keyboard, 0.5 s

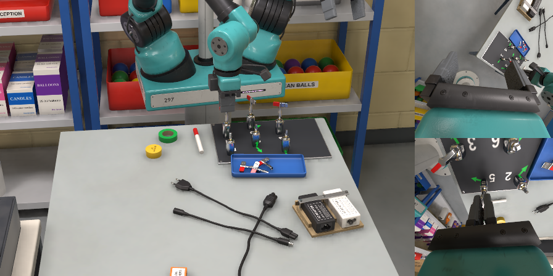R 49 908 1602, 0 100 0, 18 0 -98, 6. L 367 709 1750, 15 81 -57, -83 -21 -51, 94. Camera 1006, 0 53 85, 100 0 0

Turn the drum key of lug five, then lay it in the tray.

R> e31 x6
